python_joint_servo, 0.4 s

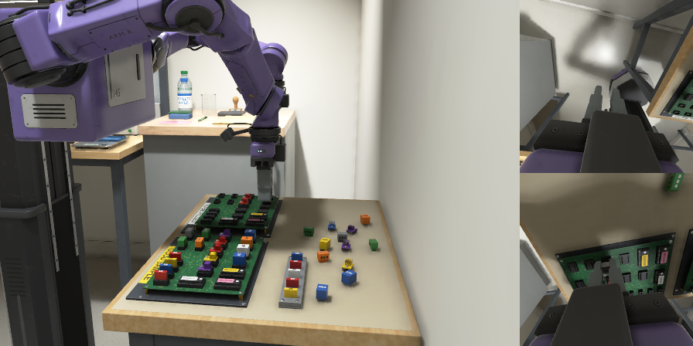R joints 109 5 54 98 -55 -65 99, 425 23 49, 0 0 -100, 0 -100 0, 14. L joints 163 75 7 123 71 87 -171, 402 365 128, 1 0 -100, 0 -100 0, 19. Torso joints 745. Base. Camera 560 -996 357, -14 96 -24, 99 14 -1
right.servo_j([1.906, 0.089, 0.944, 1.704, -0.954, -1.136, 1.724])
right.gripper.move(0.014)
left.servo_j([2.845, 1.310, 0.124, 2.146, 1.236, 1.526, -2.977])
left.gripper.move(0.019)
torso.move(0.745)
base.move(0.000, 0.000, 0.000)

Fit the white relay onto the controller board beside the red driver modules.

right.servo_j([1.896, 0.082, 0.936, 1.697, -0.963, -1.123, 1.721])
right.gripper.move(0.000)
left.servo_j([2.844, 1.310, 0.126, 2.145, 1.236, 1.526, -2.977])
